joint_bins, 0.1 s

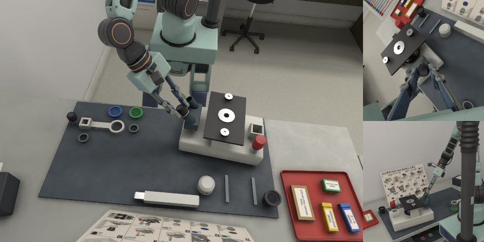R joints 33 15 17 121 36 57 -93, 424 40 195, 6 57 -82, 82 -50 -28, 31. Torso joints 358. Base. Camera 862 56 767, -56 -1 -83, -9 99 5

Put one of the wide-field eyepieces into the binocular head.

128 129 128 128 128 127 128 48 128 128 128 128
